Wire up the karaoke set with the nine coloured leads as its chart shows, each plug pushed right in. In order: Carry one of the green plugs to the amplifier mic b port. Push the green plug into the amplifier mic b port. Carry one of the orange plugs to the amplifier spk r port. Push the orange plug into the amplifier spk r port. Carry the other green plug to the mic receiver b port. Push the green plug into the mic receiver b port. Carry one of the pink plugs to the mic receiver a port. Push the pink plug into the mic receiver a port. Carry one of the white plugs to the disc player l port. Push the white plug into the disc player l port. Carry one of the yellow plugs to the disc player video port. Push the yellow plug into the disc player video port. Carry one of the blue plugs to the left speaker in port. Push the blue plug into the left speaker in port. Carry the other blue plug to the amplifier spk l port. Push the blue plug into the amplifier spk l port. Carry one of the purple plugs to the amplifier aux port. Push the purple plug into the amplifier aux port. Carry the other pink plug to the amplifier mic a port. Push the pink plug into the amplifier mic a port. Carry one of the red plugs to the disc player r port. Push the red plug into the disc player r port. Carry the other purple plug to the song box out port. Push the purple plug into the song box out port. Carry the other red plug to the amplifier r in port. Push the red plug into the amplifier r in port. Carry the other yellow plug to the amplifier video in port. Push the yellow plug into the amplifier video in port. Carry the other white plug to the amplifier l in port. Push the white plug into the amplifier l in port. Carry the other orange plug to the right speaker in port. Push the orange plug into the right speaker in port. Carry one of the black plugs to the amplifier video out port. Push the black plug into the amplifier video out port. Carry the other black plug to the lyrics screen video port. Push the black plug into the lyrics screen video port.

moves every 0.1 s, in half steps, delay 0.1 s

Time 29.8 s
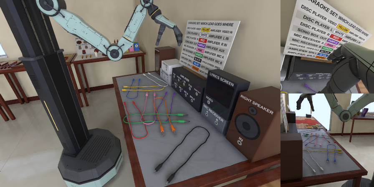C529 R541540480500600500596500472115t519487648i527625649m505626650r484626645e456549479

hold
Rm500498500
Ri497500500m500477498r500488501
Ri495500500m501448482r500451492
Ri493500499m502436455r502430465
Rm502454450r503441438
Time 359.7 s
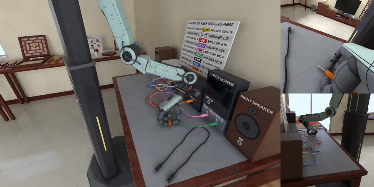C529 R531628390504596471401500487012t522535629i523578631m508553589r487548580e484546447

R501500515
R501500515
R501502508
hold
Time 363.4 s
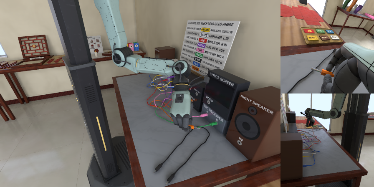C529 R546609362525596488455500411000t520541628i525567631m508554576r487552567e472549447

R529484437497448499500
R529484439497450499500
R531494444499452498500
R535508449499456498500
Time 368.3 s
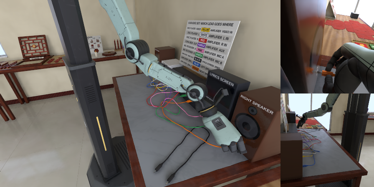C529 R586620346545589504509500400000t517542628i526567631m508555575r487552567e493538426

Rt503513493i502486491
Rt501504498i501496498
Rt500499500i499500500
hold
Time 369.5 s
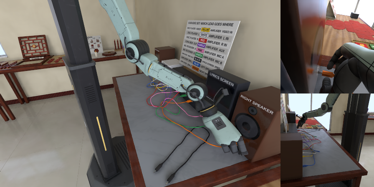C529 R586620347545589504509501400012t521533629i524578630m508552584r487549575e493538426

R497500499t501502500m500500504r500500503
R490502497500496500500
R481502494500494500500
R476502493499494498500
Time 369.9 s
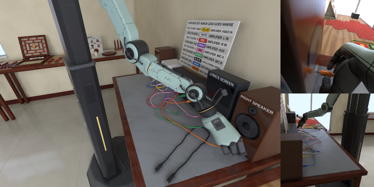C529 R585620346545589505510501401009t522536629i523577630m508552589r487549579e493538426

R479502495497494499500
R487502498
R496502499500498500500
hold
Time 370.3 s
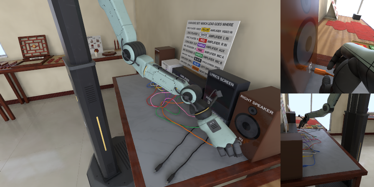C529 R581621345545589506514499401009t522536629i523577630m508552589r487549579e489540427

hold
Ri500498500
Rt500504500i500495500
hold
Ri500495500
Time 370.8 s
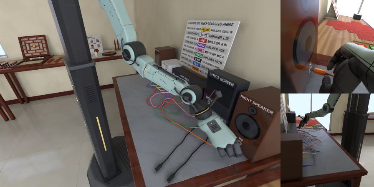C529 R581621345545589506514499401008t522537629i524575631m508552589r487549579e489540426

Rt500502500i500495500
Ri501495500
Rt500503500i501495500
Rt500504500i501495500
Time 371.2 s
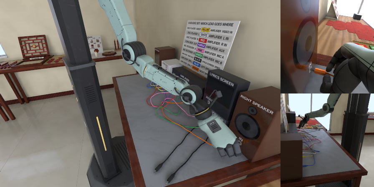C529 R581621345545589506514499401001t522540629i524569631m508552589r487549579e489540426

Rt500499500i500495500
Rt501504497i501496497m500500499r500500499
Rt502511493i502491493m500500497r500500497
Rt503519490i503487490m500500496r500500496
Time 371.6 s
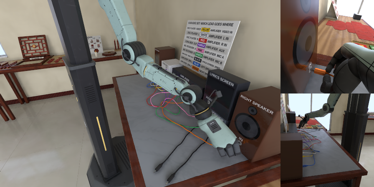C529 R581621345545589506514499401000t522541629i525564631m508552589r487549579e489540426

Rt503519491i503485491m500500496
R504496501i503485491m500500496r500500497
R510494503503500501500t503517491i503484491m500500496r500500497
R514496504t503518490i503483490m500500496r500500497
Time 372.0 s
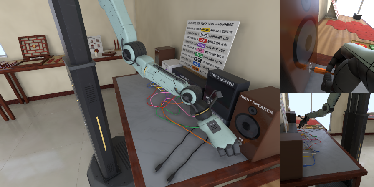C529 R581621345545589506514500401000t522545628i525563629m508552584r487549575e489540426

R518496504m500500496r500501497
R523494505t504518490m500500496r500501497
R525494506i503482489m500500497r500501497
R529492509t504518490m500501497r500501497
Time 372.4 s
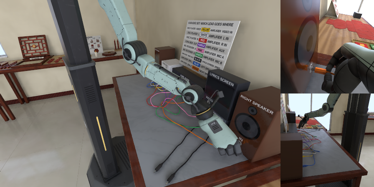C529 R582622345544589507513501401000t521545627i526564630m508552579r487550571e491539425

R531490510
R527490510
R527488510m500501499r500501499
hold
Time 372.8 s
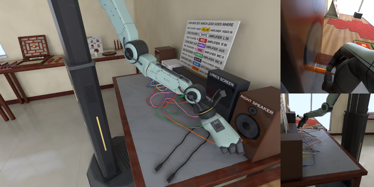C529 R584621346544589507513502401000t520546627i525564630m508553576r487551568e492538425

R522490507
R513494502
R506496498
R504496499
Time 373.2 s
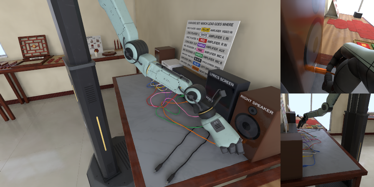C529 R584621346545589508513502401000t520546628i525564630m508554575r487551567e492538425

hold
hold
R500500500500500500500 B500500500
hold
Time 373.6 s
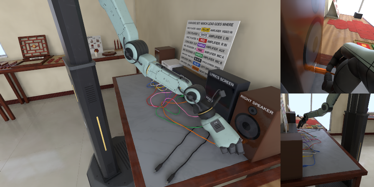C529 R584621346545589507514501401000t521546628i525564630m508554575r487551567e492538425

hold
hold
R500500500500500500500
hold
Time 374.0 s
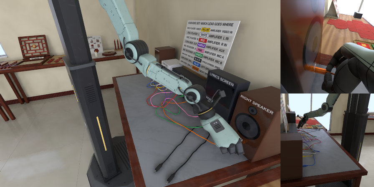C529 R584622346545589507513501401000t521546628i525564630m508554575r487551567e492538425

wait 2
Rt504518490
Rt504515492i503486491m500500502r500500501
Rt502504497i500498497m500499507r500498506
Rt501493501i499510500m500497508r500497509
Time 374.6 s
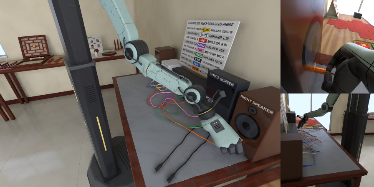C529 R584622346545589507513501401000t521546628i525564630m508554576r487551568e492538425

Rt501491502i498512501m500499511r500499507
Rt500490502i498513501m500500507r500499507
Rt500495501i499506501m500501505
Rt500499499i500501500
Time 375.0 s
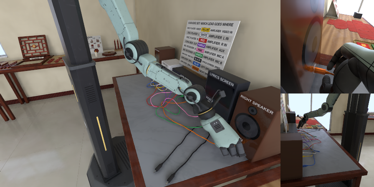C529 R584622346545589507513501401009t522536629i523577630m508552588r487549578e492538425

Rt500501499
R487492498
R468482494
R451470494501506502500
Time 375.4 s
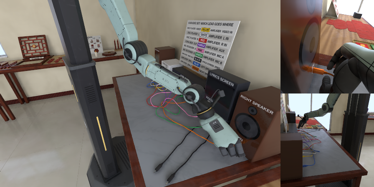C529 R582620345545589507513501401009t522536628i524577630m508552589r487548580e491539426

R439462496501512502500
R443458505501522502500
R451456517501534504500
R461456522499538504500
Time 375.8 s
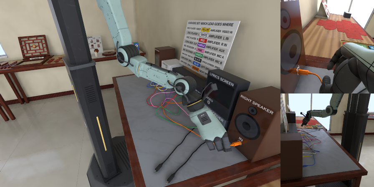C529 R569612345544590502500502400009t522536628i524577630m508552589r487548580e481544433

R469462521499536504500
R474470516499530504500
R479476512501524504500
R488484508501514502500
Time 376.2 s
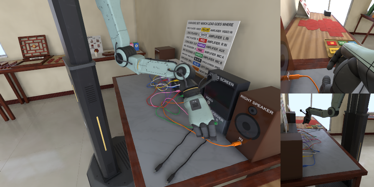C529 R562604349541591491475501403009t522536628i524577630m508552589r487548580e477547440

hold
R500500500501502502500
hold
R502500499500500500500
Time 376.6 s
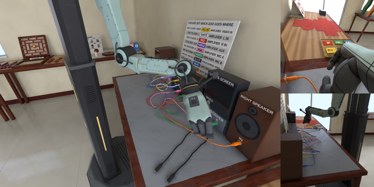C529 R561602350540591489470501405009t522536628i524577630m508552589r487548580e477547441

B500500497
B500500488
B500500475
R497500499 B500500463
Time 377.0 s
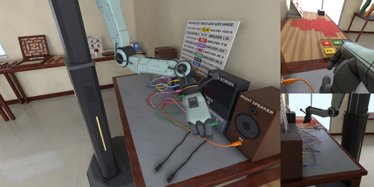C529 R559602347539591488468501405009t522536628i524577630m508552589r487548580e477547440

B500500453
B500500447
B500500443
B500500442
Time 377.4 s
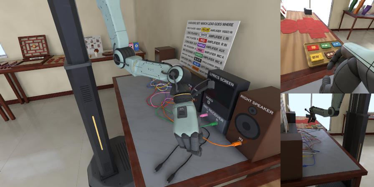C529 R542602330537591482454501411009t522536628i524577630m508552589r487548580e476547435

B500500444
B500500449
B500500457
B500500466
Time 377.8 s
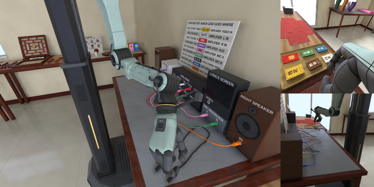C529 R521602315534591476440501420009t522536628i524577630m508552589r487548580e473547429

B500500477
B500500490
R503500501
hold
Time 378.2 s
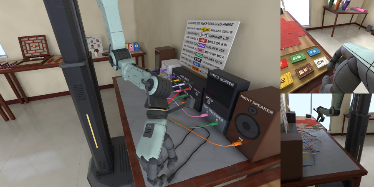C529 R513602310532591474436502424009t522536628i524577630m508552589r487548580e472547427

hold
hold
hold
R500502500
R500514500e500516500
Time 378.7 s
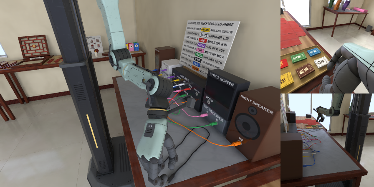C529 R514602310532591474436501424009t522536628i524577630m508552589r487548580e472547427

R500532500e500534500
R500540500e500542500
R500538500e500540500
R500528500e500532500
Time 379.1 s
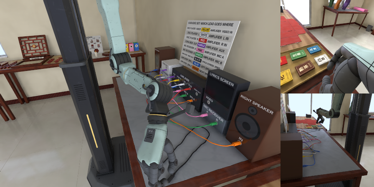C529 R514609310532591474436501423009t522536628i524577630m508552589r487548580e472553427

hold
R500502500
hold
hold
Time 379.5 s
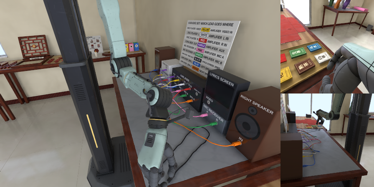C529 R514612310532591474436501424009t522536628i524577630m508552589r487548580e472557427

hold
R500496511501512502500
R502492523501526502500
R503490533503538503500
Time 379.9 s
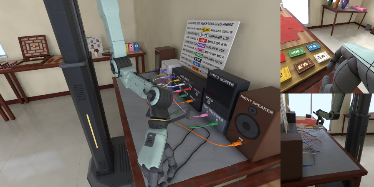C529 R514612310532591474435501424009t522536628i524577630m508552589r487548580e472557427

R503490539505548502500
R504494543505554502500
R503498545506556504500
R505500545506558504500
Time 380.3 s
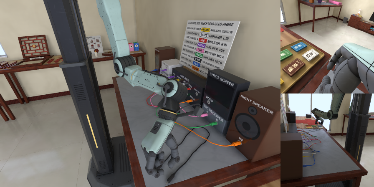C529 R514610319519592467412502453009t522536628i524577630m508552589r487548580e477556426

R505506545505558502500
R505506545506558500500
R505506545508558499500
R504502543509554501500
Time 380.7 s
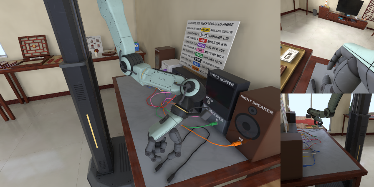C529 R514611329503593464400502496009t522536628i524577630m508552589r487548580e487552419

R502504542509548501500
R501514534507540502500
R499526528506532500500
R500532517506522500500
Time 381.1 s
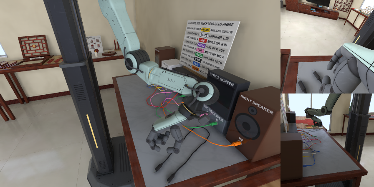C529 R514613338490595470405501532009t522536628i524577630m508552589r487548580e494547413

R499532509
R501518502502502499500
hold
hold
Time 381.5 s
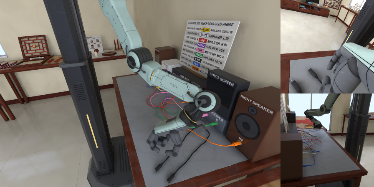C529 R514619341487595473409499541009t522536628i524577630m508552589r487548580e496544409

hold
hold
R494506489
R488510477
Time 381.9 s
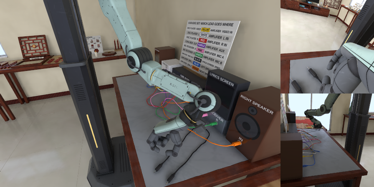C529 R514619340488596473409500541009t522536628i524577630m508552589r487548580e496544409

R485514469
R487518469
R490522476
R492522484
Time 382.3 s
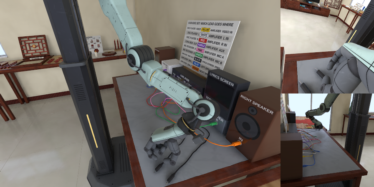C529 R511623334488596473409500541009t522536628i524577630m508552589r487548580e497541404

R497522492499500498500
R499520498
R500516500
R500510500
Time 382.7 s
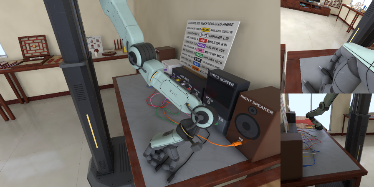C529 R510628332488596473409500541009t522536628i524577630m508552589r487548580e499538400

R500506500
Rt500499500
Rt500501500i500497499m500500499r500500499
Rt501504499i501495498m500500496r500500496
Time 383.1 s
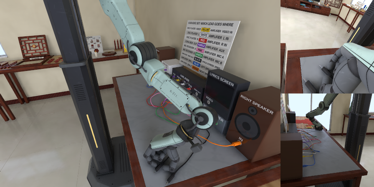C529 R510629332488596473409500541009t522537628i524576630m508552589r487548580e500537399

Rt501508498i501492497
Rt501514495i502488495m500500496r500500496
R498502501t502517493i503485493m500500496r500500497
R500502500t501512495i502489495m500500496r500500497
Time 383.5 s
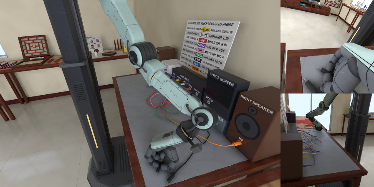C529 R510629332488596473409500541000t523544626i525569628m508552584r487548575e500537399

R500504500t501509497i501491496m500500496r500500497
R500506500t501507497i501491496m500500496r500501497
R499508503t502509496i502489495m500500496r500501497
Rt502511495i502488494r500501497
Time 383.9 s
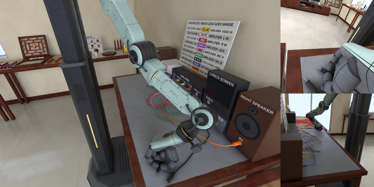C529 R510629332488596473409500541000t522545626i525569628m508553579r487549571e500536399

Rt502513494i503486493m500501498r500501497
Rt502514493i503486492r500501498
R500506500t502516493i502484492m500501499r500502499
hold
